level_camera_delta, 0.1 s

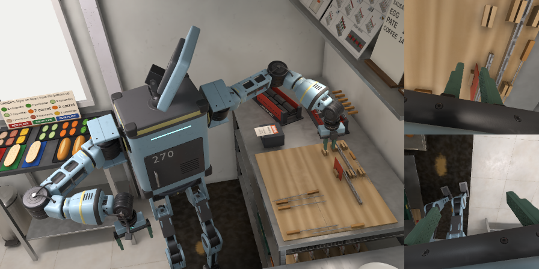R -406 1203 925, 0 100 0, -92 0 -39, 110. L 464 1206 1386, 0 100 1, 100 0 7, 27. Base. Camera 1337, -7 61 79, 99 12 0

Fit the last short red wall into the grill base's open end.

R500500500500500500500 L519500448500498500503 B500500500
